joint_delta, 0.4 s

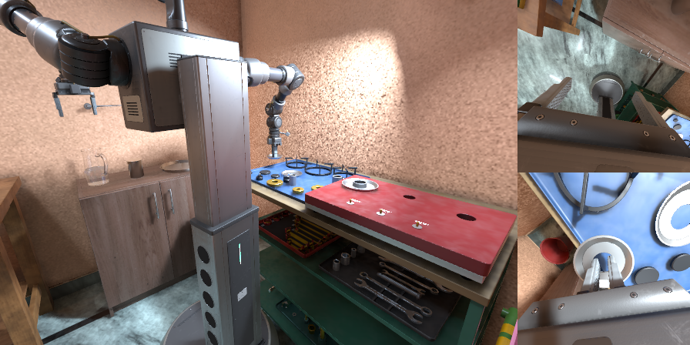R joints 65 97 -111 92 -45 2 23, 204 -694 84, 0 0 -100, -88 48 0, 16. L joints 120 17 -118 84 -74 30 154, 583 187 392, 0 0 -100, 0 -100 0, 110. Torso joints 889. Base. Camera -690 474 436, 63 -72 -30, -75 -66 -2

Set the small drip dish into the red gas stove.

R512474610444379522209504 L500501500501500500500500 B500500500
